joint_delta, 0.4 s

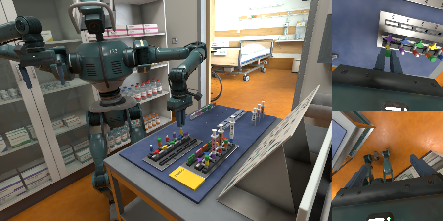R joints 130 52 -103 116 -60 97 -117, 361 -208 312, 0 0 -100, 0 -100 0, 110. L joints 97 58 -106 99 -88 79 -109, 468 302 94, 0 0 -100, 51 -86 0, 14. Torso joints 390. Base. Camera 1207 87 465, -91 19 -37, 23 97 -7

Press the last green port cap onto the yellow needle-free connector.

L485497496496490485501486 B500500500
